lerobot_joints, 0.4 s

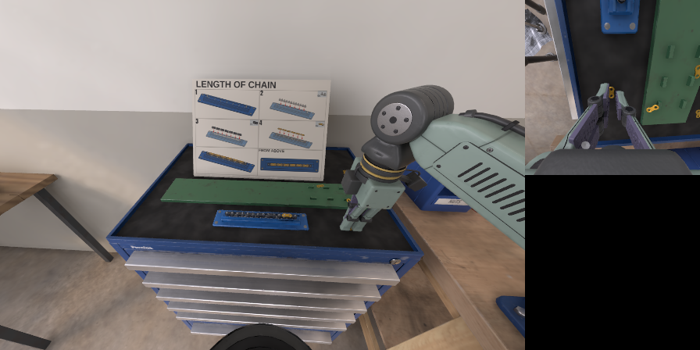R joints 105 107 -56 122 121 -104 -58, 494 -209 30, 6 -1 -100, 99 -9 6, 10. Torso joints 570. Base. Head -1 37. Camera 243 -2 354, 80 -2 -60, -2 -100 0
{"j1.pos": 105.3, "j2.pos": 106.5, "j3.pos": -56.4, "j4.pos": 122.3, "j5.pos": 121.2, "j6.pos": -104.3, "j7.pos": -57.9, "grip.pos": 9, "t1.pos": 570.1, "forward.pos": 0.0, "left.pos": 0.0, "turn_left.pos": 0.0, "pan.pos": -1.2, "tilt.pos": 37.1}

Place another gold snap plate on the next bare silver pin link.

{"j1.pos": 105.3, "j2.pos": 106.0, "j3.pos": -56.9, "j4.pos": 123.0, "j5.pos": 120.6, "j6.pos": -103.9, "j7.pos": -57.7, "grip.pos": 9, "t1.pos": 570.1, "forward.pos": 0.0, "left.pos": 0.2, "turn_left.pos": 0.0, "pan.pos": -1.2, "tilt.pos": 37.1}
